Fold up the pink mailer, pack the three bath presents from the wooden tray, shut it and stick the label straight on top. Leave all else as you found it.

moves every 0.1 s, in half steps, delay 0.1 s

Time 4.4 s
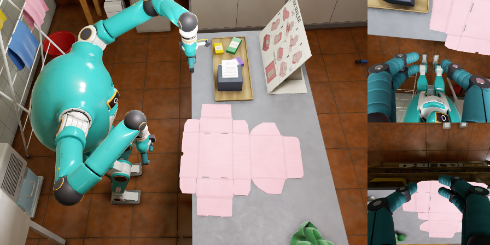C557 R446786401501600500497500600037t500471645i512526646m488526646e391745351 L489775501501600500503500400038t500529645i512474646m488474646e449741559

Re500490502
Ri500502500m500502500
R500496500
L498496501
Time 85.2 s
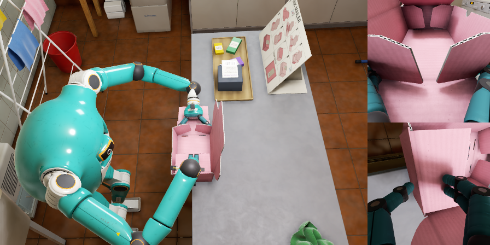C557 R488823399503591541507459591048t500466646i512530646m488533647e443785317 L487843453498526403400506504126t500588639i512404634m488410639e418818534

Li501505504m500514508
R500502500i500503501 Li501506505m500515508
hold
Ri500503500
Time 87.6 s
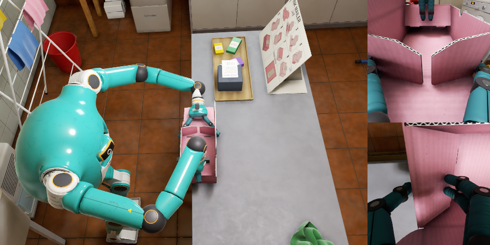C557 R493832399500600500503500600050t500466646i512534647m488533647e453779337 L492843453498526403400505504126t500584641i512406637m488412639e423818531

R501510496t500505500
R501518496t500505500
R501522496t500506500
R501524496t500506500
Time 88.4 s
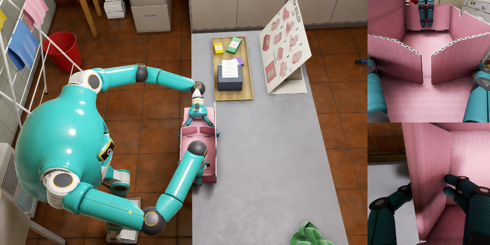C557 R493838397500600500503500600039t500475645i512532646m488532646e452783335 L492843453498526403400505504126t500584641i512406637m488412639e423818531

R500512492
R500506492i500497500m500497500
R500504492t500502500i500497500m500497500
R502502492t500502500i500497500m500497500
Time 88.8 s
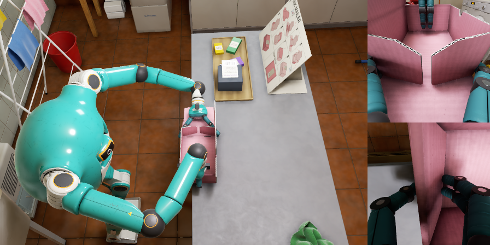C557 R493840396500600500503500600032t500479644i512529646m488528646e452783334 L492843453498526403400505504126t500583641i512407637m488413639e423818531

R501502494t500503500i500496500m500496500 Lm500500501
R500502494t500504500i500495500m500495500 Lm500503503
R500502494t500505499i500494499m500494499 Lm500506504
R501500496t500506499i500494499m500494499 Lt500494503m500505504
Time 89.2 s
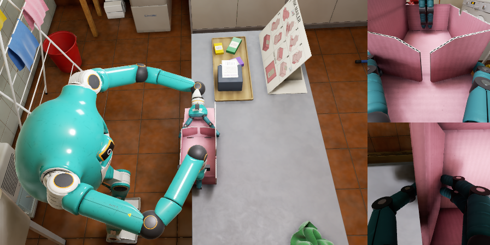C557 R493840394500600500503500600026t500482644i512526646m488525646e451784333 L492843453498526403400505504126t500582642i512408638m488412640e423818531

Rt500507498i500493498m500493498 Lt500492504
R500500498t500507498i500492498m500492498
R500502498t500508497i500491498m500491498
R500504500t500509497i500491498
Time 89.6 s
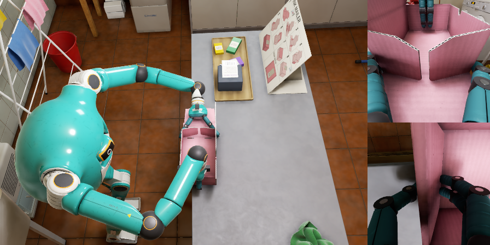C557 R493840394500600500503500600024t500483644i512525646m488524646e451784333 L492843453498526403400506504126t500579644i512409638m488412641e422818531

R500506500t500510496i500491498m500491498
R500508500t500512496i500490498m500491498
hold
Rt500513495i500489497m500490497
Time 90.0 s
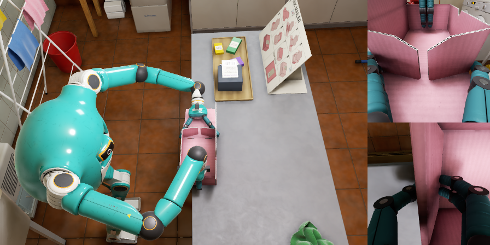C557 R493840394500600500503500600022t500483644i512524646m488523646e451784332 L492843453498526403400506503126t500579644i512409638m488412641e422818531

hold
Rt500514494i500488497m500489497
Rt500515494m500488497
Rt500516494i500487497
Rt500517493i500487496m500487496
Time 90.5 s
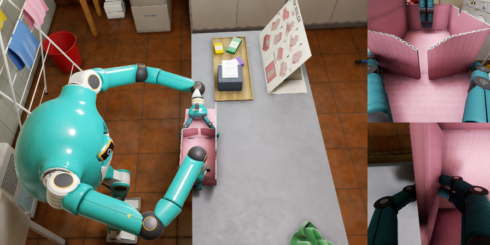C557 R493840394500600500503500600022t500484644i512523646m488522646e451784332 L492843453498526403400506503126t500579644i512409638m488412641e422818531

hold
Rt500518492i500486496m500486496
hold
Rt500519491i500485496m500485496
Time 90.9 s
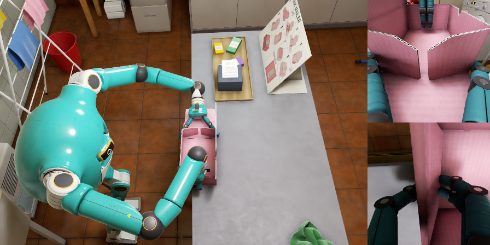C557 R493840394500600500503500600021t500484644i512523646m488522645e451784332 L492843453498526403400506503126t500579644i512409638m488412641e422818531

hold
hold
hold
hold
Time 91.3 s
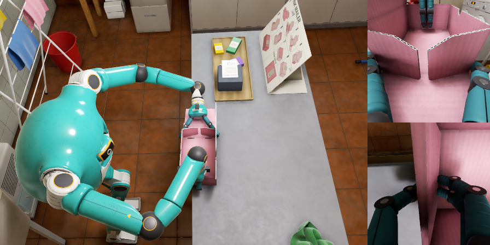C557 R493840393500600500503500600018t500485643i512520645m488519645e451784332 L492843453498526403400506503126t500579644i512409638m488412641e422818531

hold
hold
Rt500519491i500489496m500490496
hold
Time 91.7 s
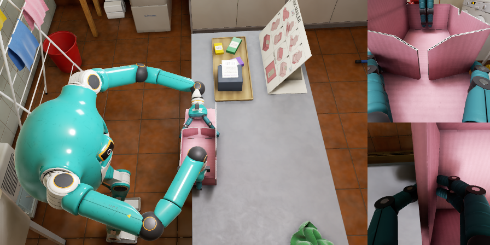C557 R493841393500600500503500600016t500485643i512519645m488518645e451784332 L492843453498526403400506503126t500579644i512409638m488412641e422818531

hold
hold
L500500498
hold
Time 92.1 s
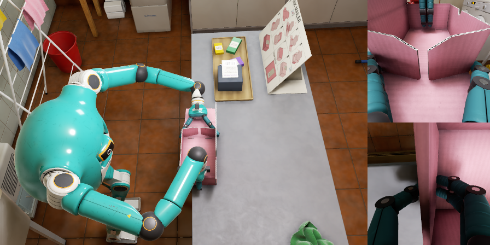C557 R493841393500600500503500600014t500487643i512519645m488518644e451784332 L492843453498526403400506503126t500579644i512409638m488412641e422818531

hold
hold
hold
R500502506506500501500
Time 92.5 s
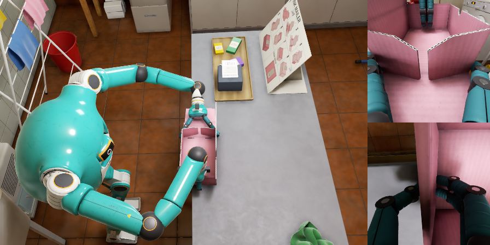C557 R493841393500600499503501600014t500487643i512518645m488517644e451784332 L492843453498526403400506503126t500579644i512409638m488412641e422818531

R501500504508500500500
R499498504510500500500
R499496504510500500500t500518492i500488497m500489497
R499494504511500499500
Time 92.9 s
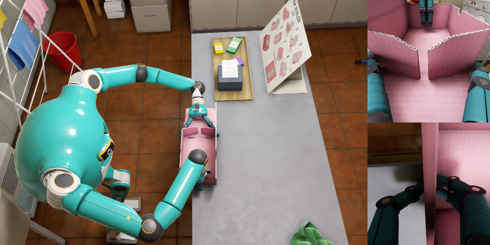C557 R493841393500600505503495600012t500489642i512518645m488517644e450785330 L492843454498526403400506503126t500579644i512408638m488412641e422818531

R499494506511500499500
Ri500489496m500489496
Rt500517492i500488496m500489496
R500498508
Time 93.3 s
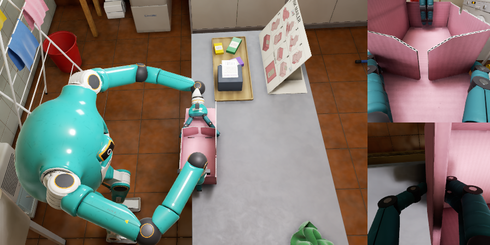C557 R493840393500600509504491600005t500491642i512514644m488513644e449785328 L492843454498526403400506503126t500579644i512408638m488412641e422818531

Rm500491497
Rt500516492
Rm500491497
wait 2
L504486526500504500500t500495502i500493494m500519508
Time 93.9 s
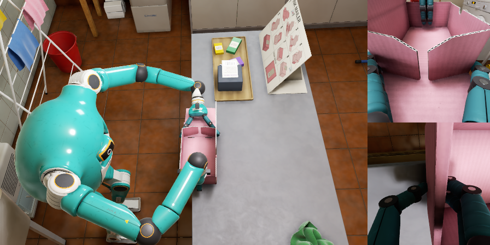C557 R493840393500600509504491599004t500492642i512513645m488512644e449785328 L492843454498526403400506503126t500579644i512408638m488412641e422818531

L504470557500506500500
R499498504498500500500t500517492i500488496m500489496 L501458562500506500500m500515506
R500500500t500516492i500487495 L492458548498504500500t500497501i500495495m500507502
R500500500498500501500i500486495m500487495 L483450527t500497501i500496496m500504501e486474530
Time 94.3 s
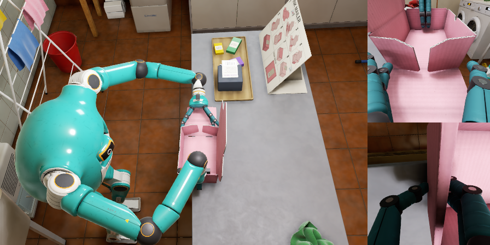C557 R493840394501600509504491600003t500494642i512515645m488514645e449785328 L492835465495525403400506507126t500574646i512406636m488430648e422813535

R500500500498500501500t500516492i500485494 L476448506499502498500t500499499i500500497m500504498e480476530
R500500500 L476448488497502497500t500495499i500505500m500507498e484482523
R500500500496500499500 L478452474t500495499i500505501m500507498
R500500498 L483462461496500499500t500496500i500505502m500509499
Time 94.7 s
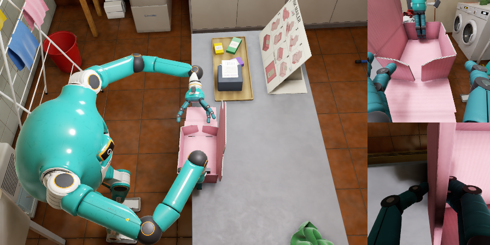C557 R493840393500600507504493600003t500493643i512515645m488514645e450785329 L487824463495524403401507507126t500569645i512411637m488438647e419809540

R500498500498500501500 L488470450497500497500t500494500i500512508m500511500
R500500498498502501500 L494480443497500497500t500492500i500513508m500512500
R500500500496500499500 L498486440t500493500i500513507m500512500
R500500500496500499500 L501490438496500499500t500495500i500513504m500505500
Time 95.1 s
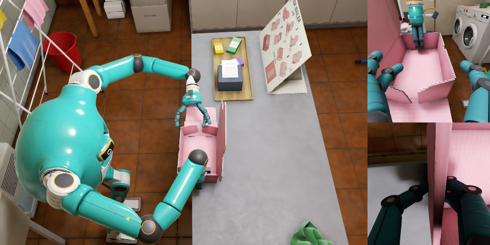C557 R493840393500600505504495600003t500493643i512515645m488514645e450784330 L486819452495522403401509507106t500561646i512423645m488452647e420810538

R500500500 L503492439t500497500i500511502m500504500
R500500498498500500500 L507498440497502497500t500496500i500512501
R500500498498500501500 L509500438t500495500i500512500
R500500500498500501500 L511500439t500493500i500511500e526506469
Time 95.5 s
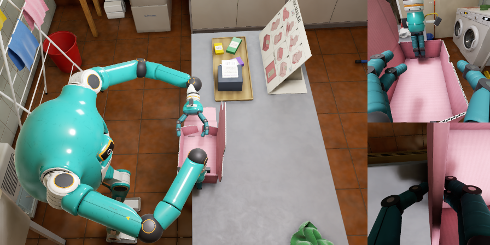C557 R493840393500600503504497600003t500493643i512515645m488514645e450784331 L487818438494520402401511508092t500556646i512438647m488455647e426814532

R500500500496502499500 L513502439498498500500t500492500i500511500m500501500e526504469
R500500500496502499500 L513504439t500492500i500511500e527508466
L514504442499500498500t500494500i500511500e526510461
R500500500498500501500 L517502440499500498500t500495500i500506500m500508499e529508460
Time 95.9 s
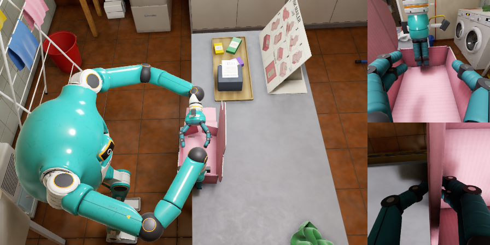C557 R493840393500600501505499600003t500493643i512514645m488514645e451784331 L489819425494518402401512508076t500547646i512452647m488456647e431815524

L518502445499500498500t500503500i500502500m500501500e526504461
R500502500498500500500 L511504466498500500500t500500499i500502500m500499500
Lt500497500i500506500m500501500
Lt500487499i500511499m500509499
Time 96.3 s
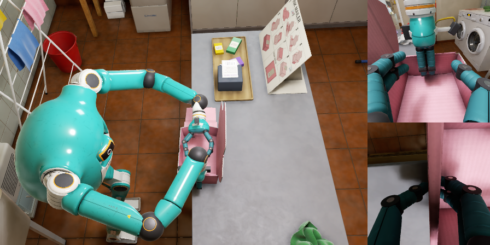C557 R493840393500600500505500600004t500493643i512514645m488514645e451783332 L492819418494517402401512508072t500546645i512456647m488458647e435816518

Lt500499500i500501500m500498500
Rt500515492i500488495m500488496 L499500496t500503500i500497500
Rt500510495i500492497m500492498 L500502473
Rt500507497i500494499m500495499 L502506449
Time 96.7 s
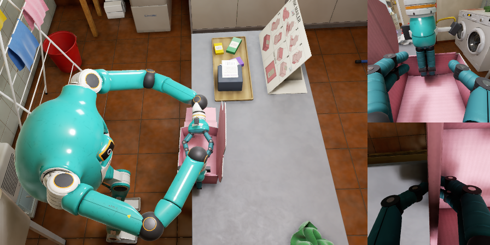C557 R493840393500600500505500600004t500493643i512514645m488514646e451784332 L492819416495517402401512508070t500544645i512457647m488457647e436816517

Rt500505498i500496499m500497499 L505508439500502500500
Rt500503498i500497499m500498499 L504506441
Rt500502499i500498499 L500504449
Rt500502499i500499499m500499499 L498504456
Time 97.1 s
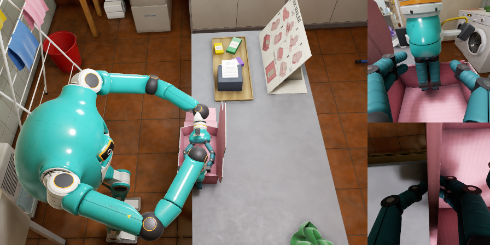C557 R493840393500600500505500600006t500492644i512515646m488515646e451784332 L492821403493517402401512509071t500545645i512457647m488456647e439817508

Rt500501500i500499500m500499500 L499504463
Rt500502499 L498506467
Rm500499500 L499510479
Rt500502499 L500514494e500500498
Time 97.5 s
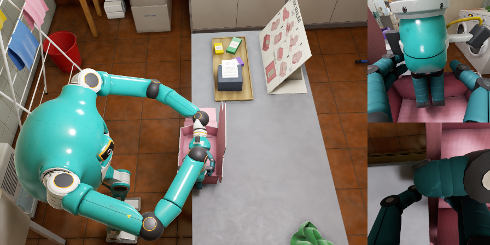C557 R493840393500600500505500600007t500491644i512516646m488515646e451783332 L492822396494517402401512509071t500545645i512457647m488456647e441818504

R500500500 L500516500
R500502500 L501516502
Rm500499500 L500518500
Rt500501500 L500520500
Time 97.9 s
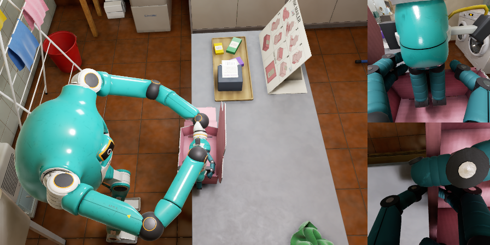C557 R493840393500600500505500600007t500491644i512516646m488515646e451784332 L492824396494517402401512508071t500545645i512457647m488456647e440819503

L500526502
R500502500 L500528502t500501500
L500530502
hold
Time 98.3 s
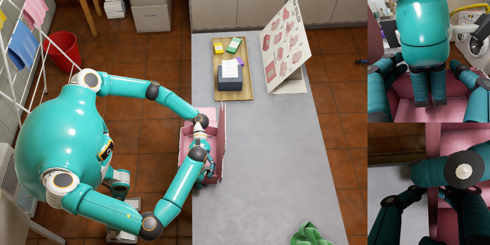C557 R493840393500600500505500600007t500491644i512516646m488515646e451784332 L492825396494515401401511508071t500544645i512457647m488455646e440819503

R502502499 L501528502t500502500m500501500
L501526502
L501514502t500503500
R502498499 L501498502
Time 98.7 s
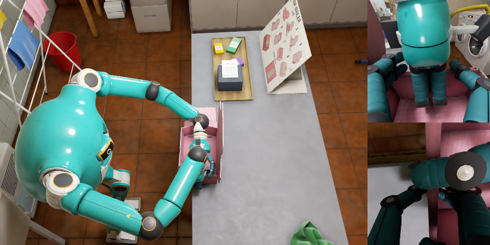C557 R493840393500600500505500600007t500491644i512516646m488515646e451784332 L492825396494516401401511508071t500544645i512457647m488455646e440819503

R502496499 L500484500
L499474504
R500496500 L501474519
L503488538t500499500
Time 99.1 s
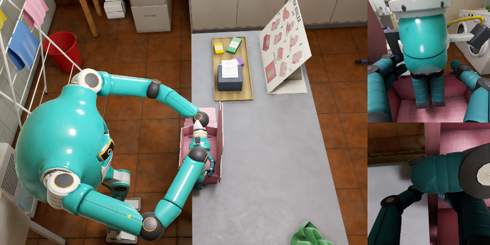C557 R493840393500600500505500600007t500491644i512516646m488515646e451784332 L492821398494517402401512508073t500547645i512457647m488456646e441817505

L503496546
Rt500502500 L501496546
Rt500502499 L503492548
L503490554e491486537
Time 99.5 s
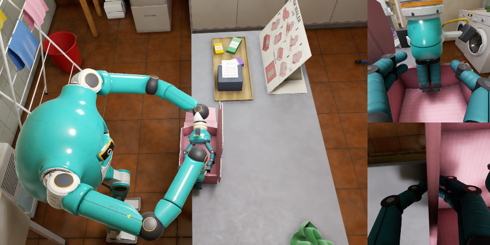C557 R493840393500600500505500600007t500491644i512516646m488515646e451783332 L493819409494517402401512508072t500546645i512457647m488456646e438817511

Rm500498500 L504486557e491484537
L503486552
L500492533
L499498512
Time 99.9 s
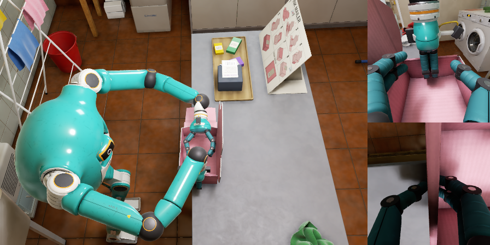C557 R493840393500600500505500600007t500491644i512516646m488515647e451783332 L494817418494517402401513508072t500546645i512457647m488456646e436814518

hold
hold
hold
Rt500504498i500497499m500497499 L492490539505504481500t500503500i500495500m500496500
Rt500511495i500491497m500492497 L485482579509508463500
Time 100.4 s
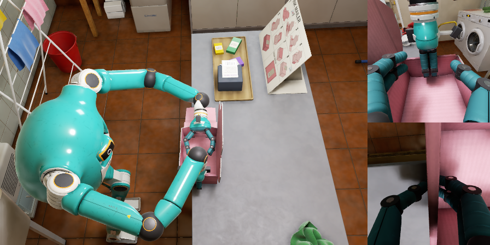C557 R493840393500600500505500600007t500491644i512516646m488515647e451784332 L493816421494519402402517510073t500546645i512456647m488455646e435814520

Rt500518490i500485494m500485494 L484482599513510456500t500503500
Rt500520489i500484494m500483493 L484488599513510458500
L486492599511512457500e466474553
Ri500484494 L486498598510514459500e468476548
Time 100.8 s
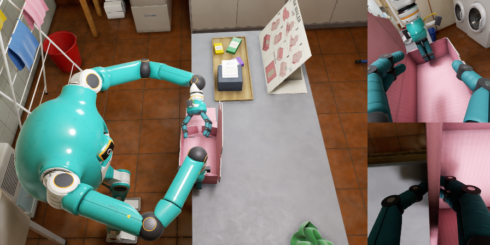C557 R493840393500600500505500600003t500493643i512514646m488514646e451784332 L490813443494529405414547519079t500549645i512452647m488452646e428808533

L489502596510516459500e468480539
L488508598510516459500e467482535
L489512596510516459500e469484532
L489518596511518457500e470488530
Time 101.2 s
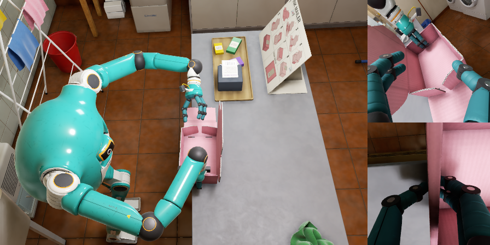C557 R493840393500600500505500600003t500493644i512514646m488514646e451783332 L487814464495538408434568532079t500549645i512452647m488452646e421804541

L489526594511520455500e473490524
L488530592513522456500
L485540587513526454500
L484550582512528451500
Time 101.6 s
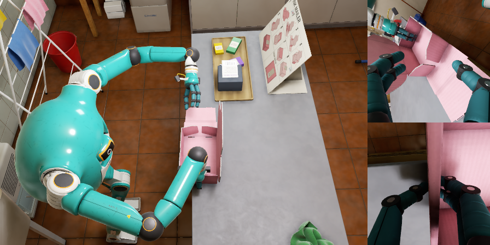C557 R493840393500600500505500600003t500493644i512514646m488514646e451783332 L484821484494549413467581547079t500549645i512452647m488452646e415803546

L482560572513530450500
L481562559513530454500
L487542536509520471500
L495514513503508488500
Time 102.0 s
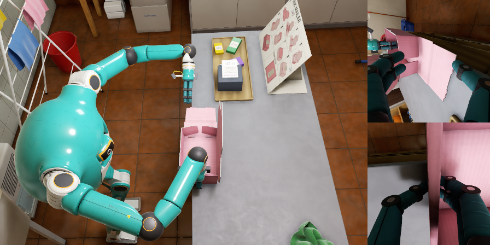C557 R493840393500600500505500600003t500493644i512514646m488514646e451784332 L481833497494557418502582557079t500549645i512452647m488452646e410805548

hold
L500500498
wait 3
L500500498
hold
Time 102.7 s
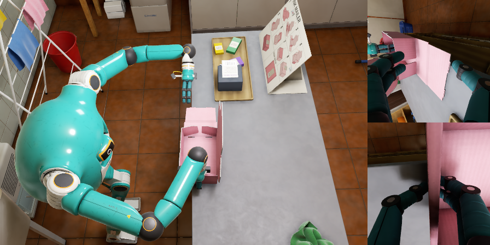C557 R493840393500600500505500600003t500493644i512514646m488514646e451783332 L481833497495557418504582557079t500549645i512452647m488452646e410805548

hold
hold
L495524497
L490548491500498500500
L490542473
